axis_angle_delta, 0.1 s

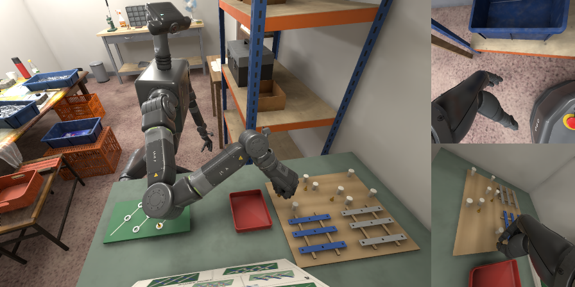R 459 -442 919, 0 0 -100, 93 -37 0, 0, tips 15 37 124, 16 53 126, 6 43 72, -9 40 64, -21 39 58. L 104 400 347, -27 -48 -84, -57 -62 54, 96, tips 15 12 123, 21 -106 124, 4 -106 125, -13 -107 122, -28 -104 102. Base. Camera 284 -837 1472, -6 76 -65, 100 2 -6

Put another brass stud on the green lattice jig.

right position: -0.3 0.0 0.2; rotation: -0.13 -0.99 0.05 0.2; thumb: 0.0 0.2 -0.1; index: 0.0 -0.2 -0.1; middle: 0.0 0.0 0.0; ring: 0.0 0.0 0.0; little: 0.0 0.0 0.0
left position: -0.1 0.0 0.0; rotation: -0.34 -0.94 -0.09 0.1
base: -3.5 0.5 -4.8
